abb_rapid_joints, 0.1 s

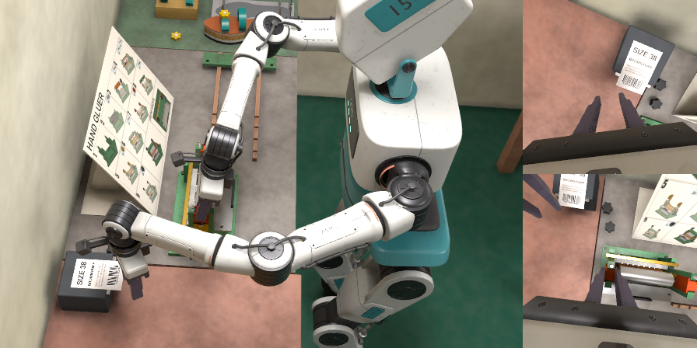R joints 105 -12 -104 68 -79 78 80, 474 123 155, 18 -1 -98, -3 -100 0, 22. L joints 88 30 -86 49 -93 91 46, 618 301 116, 0 -1 -100, 46 -89 0, 43. Torso joints 357. Base. Camera 407 1136 1616, -4 -61 -79, -100 -1 5
T_ROB_R: MoveAbsJ [105.3,-11.8,-104.4,68.2,-79.4,78.2,79.9], vmax, fine, tool0;
T_ROB_R: g_MoveTo 22.2;
T_ROB_L: MoveAbsJ [87.8,30.0,-86.4,48.6,-92.7,90.8,45.8], vmax, fine, tool0;
T_ROB_L: g_MoveTo 43.2;
Set_torso [356.8];
Set_base [0.0,0.0,0.0];

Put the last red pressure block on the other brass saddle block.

T_ROB_R: MoveAbsJ [105.0,-11.8,-104.6,68.2,-79.6,77.9,80.0], vmax, fine, tool0;
T_ROB_R: g_MoveTo 0.2;
T_ROB_L: MoveAbsJ [87.8,29.9,-86.4,48.4,-92.7,90.8,45.7], vmax, fine, tool0;
Set_base [0.0,0.1,0.0];
